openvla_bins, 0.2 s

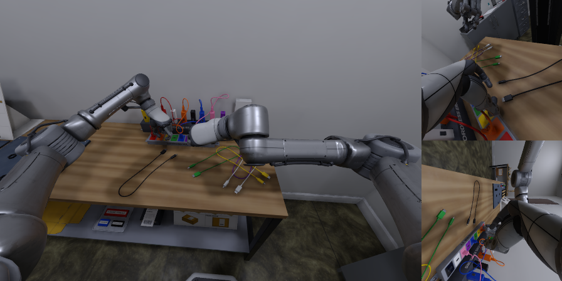R -42 -6 555, -20 1 98, -96 18 -20, 15, tips 15 29 134, 17 73 135, 7 47 80, -11 43 71. L -224 -11 720, -4 79 61, -91 -28 31, 14, tips 16 -29 122, 18 -72 123, 7 -47 80, -11 -43 71. Base. Head 4 42. Camera 557, 0 -74 -68

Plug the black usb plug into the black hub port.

128 128 128 128 128 128 38 128 128 128 128 128 128 128 128 128 128 128 128 128 135 135 139 144 135 34 128 128 128 128 128 128 128 128 128 128 128 128 128 128 128 128 128
